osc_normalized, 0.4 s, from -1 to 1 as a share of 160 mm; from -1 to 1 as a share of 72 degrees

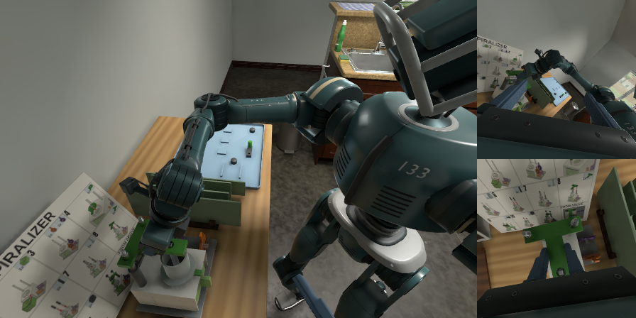R 569 -131 232, 35 -22 -91, -57 -82 -2, 31. L 483 135 423, -7 -99 -10, -91 2 42, 110. Base. Camera 537 190 715, -35 -66 -66, -89 46 1

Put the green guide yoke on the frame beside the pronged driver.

[0.000, -0.001, -0.064, 0.000, 0.000, 0.000, 0.98, 0.000, 0.000, 0.000, 0.000, 0.000, 0.000, -1.00, 0.000, 0.000, 0.000]
